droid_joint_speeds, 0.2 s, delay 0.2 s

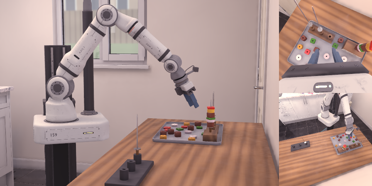R joints -73 29 103 28 23 134, 209 613 144, -4 49 -87, 100 9 0, 44. Torso joints 510. Base. Camera 1973 -103 432, -96 25 -12, 25 97 0

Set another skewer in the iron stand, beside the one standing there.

[-0.11, 0.33, -0.45, -0.28, 0.08, 0.34, 0.60, 0.000, 0.000, 0.000, 0.00]
